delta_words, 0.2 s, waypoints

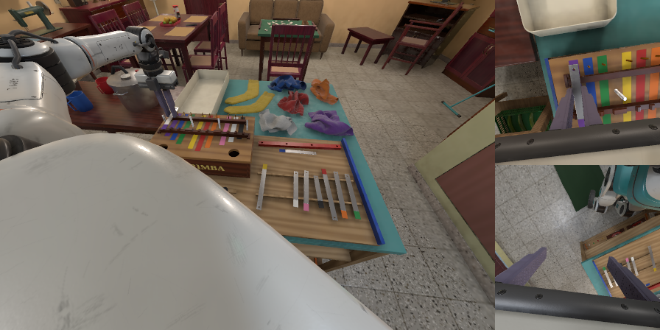R 393 85 -115, 0 100 0, -74 0 67, 128. L -324 415 609, 0 100 0, 100 0 -10, 17. Base. Head 42 52. Camera 582, 0 78 62, 100 0 0

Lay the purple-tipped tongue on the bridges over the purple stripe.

L down 5 near 2 close 17 E499500
